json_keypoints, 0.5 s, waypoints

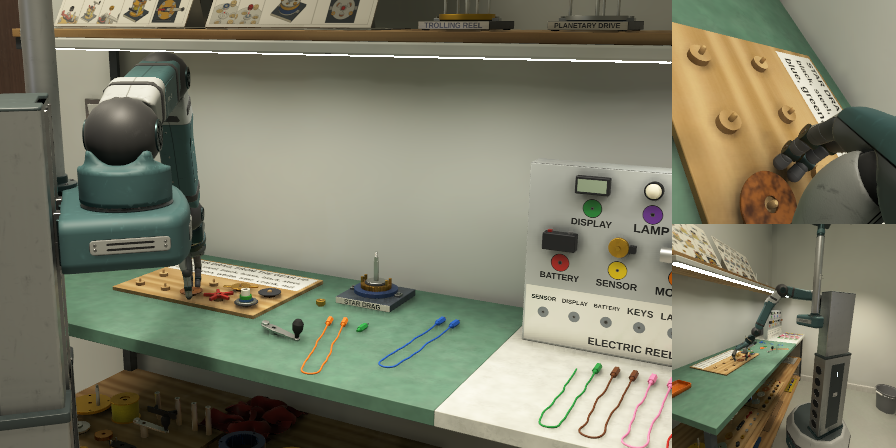R 215 621 847, 1 2 -100, 26 96 2, 62, tips 15 8 125, 24 86 126, 7 85 125. Base. Camera 19 -1325 1462, 26 94 -23, 96 -27 0
{"arm": {"points": [213.8, 618.4, 966.9, 203.8, 580.9, 846.1, 225.4, 660.5, 847.8], "thumb": [15.2, 8.0, 124.6], "index": [24.1, 85.6, 125.9], "middle": [6.5, 85.4, 125.4]}, "base": [0.0, 0.0, 0.000]}

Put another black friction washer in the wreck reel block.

{"arm": {"points": [265.6, 600.8, 1013.4, 251.8, 563.6, 892.5, 281.1, 642.7, 894.3], "thumb": [15.2, 7.0, 124.6], "index": [24.1, 86.6, 125.9], "middle": [6.4, 85.9, 125.4]}}
